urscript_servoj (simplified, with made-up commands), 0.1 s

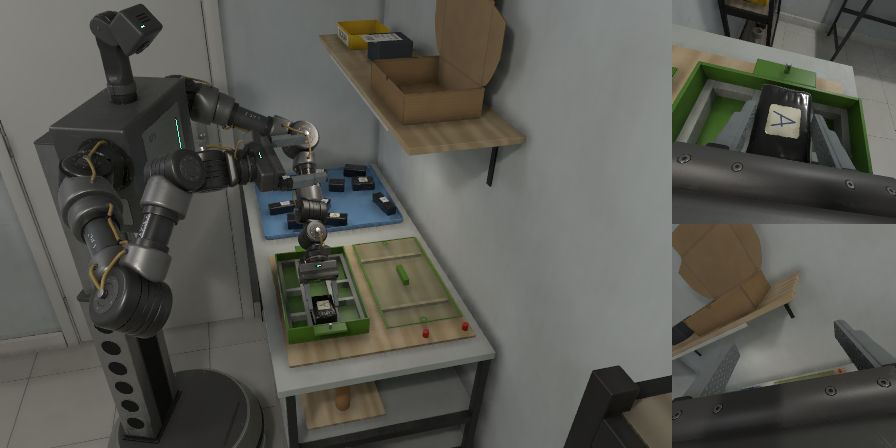R joints 73 55 -33 141 -61 -34 -41, 536 -200 1435, 84 53 -7, 50 -82 -27, 110. L joints 67 17 -123 83 7 -5 -107, 532 -42 900, 26 -77 -57, -95 -32 0, 63. Torso joints 893. Base. Camera 719 -1170 1919, -11 83 -55, 99 13 0
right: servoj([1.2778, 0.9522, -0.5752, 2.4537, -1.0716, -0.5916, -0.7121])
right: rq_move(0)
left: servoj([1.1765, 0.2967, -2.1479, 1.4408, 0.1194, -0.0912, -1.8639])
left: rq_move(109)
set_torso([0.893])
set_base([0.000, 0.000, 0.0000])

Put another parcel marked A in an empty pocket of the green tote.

left: servoj([1.1629, 0.2946, -2.1490, 1.4190, 0.1280, -0.0676, -1.8690])
left: rq_move(130)
set_base([0.000, 0.000, 0.0003])
